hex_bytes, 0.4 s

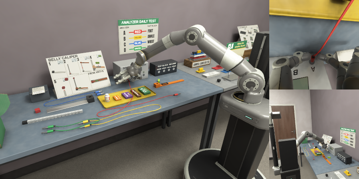R -58 568 1340, -42 85 32, -82 -21 -54, 16, tips 0 -21 158, 30 125 157, 0 19 160, -30 122 159. Base. Camera 604, 0 43 90, 100 1 0

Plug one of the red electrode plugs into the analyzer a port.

8087F9807800800800E7E80081C8018008008008007E97FA800805800800800800
